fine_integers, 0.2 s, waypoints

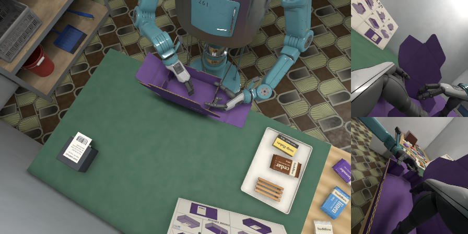R 386 -26 918, 1 2 -100, 51 86 2, 96, tips 15 -12 123, 22 106 124, 4 107 125. L 401 113 937, -1 -100 2, -100 1 -3, 64, tips 17 10 123, 15 -94 126, 6 -43 74. Base. Camera 790 201 1847, -25 -20 -95, -41 91 -8
38630,-2613,91822,8245,30275,269,9600,1477,-1179,12313,2157,10608,12410,420,10673,12508,40053,11339,93677,11746,-12202,12284,6372,1663,1006,12272,1538,-9383,12642,643,-4350,7409,0,0,0

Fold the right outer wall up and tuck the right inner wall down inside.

38642,-2563,91769,8211,30309,241,9600,1501,-1119,12312,2163,10605,12422,406,10680,12549,40009,11339,93276,11780,-12143,12241,6057,1120,638,12330,1394,-9409,12619,665,-4341,7470,41,-45,6
